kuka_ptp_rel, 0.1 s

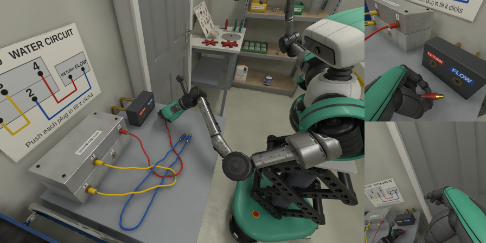R joints 96 65 -18 103 -82 84 -112, 446 -248 470, 24 82 -52, 97 -16 18, 96, tips 15 -12 123, 21 106 124, 4 106 125, -13 107 122, -28 104 102. L joints 65 28 -50 92 11 -88 121, 693 150 33, 59 -32 -74, -41 -91 7, 2, tips 16 -35 124, 21 -59 126, 7 -45 63, -10 -43 56, -22 -42 51. Torso joints 190. Base. Camera 325 718 603, 31 -66 -68, -91 -41 -1

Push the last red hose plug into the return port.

L: PTP_REL {A1 0.45, A2 -1.28, A3 0.20, A4 -1.56, A5 -1.43, A6 -2.18, A7 2.21}
L: GRIP(0.0)
